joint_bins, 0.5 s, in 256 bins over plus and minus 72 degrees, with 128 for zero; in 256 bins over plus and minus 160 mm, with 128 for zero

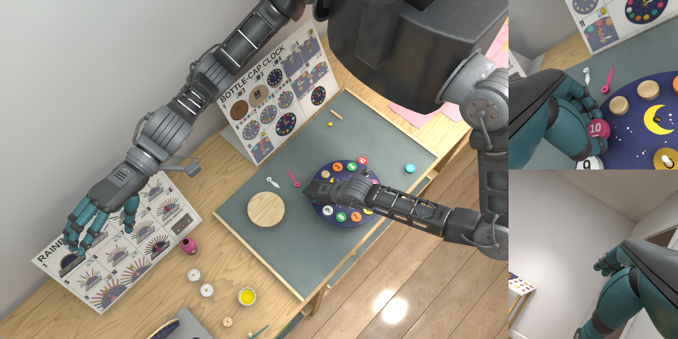R joints 57 12 -30 92 5 -57 32, 747 -83 649, 72 16 -67, 67 6 74, 96, tips 15 -12 123, 21 106 124, 4 106 125, -13 107 122. L joints 17 40 -81 110 19 -37 8, 241 16 59, 0 0 -100, -34 94 0, 23, tips 16 -28 124, 25 -66 125, 7 -67 124, -10 -44 56. Torso joints 561. Base. Camera 677 313 1439, -24 -34 -91, -71 70 -8

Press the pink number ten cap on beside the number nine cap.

128 128 128 128 128 128 128 255 128 128 128 128 128 128 128 128 128 128 128 128 128 128 128 127 128 129 128 24 128 128 128 128 128 128 128 128 128 128 128 128 128 128 128 128
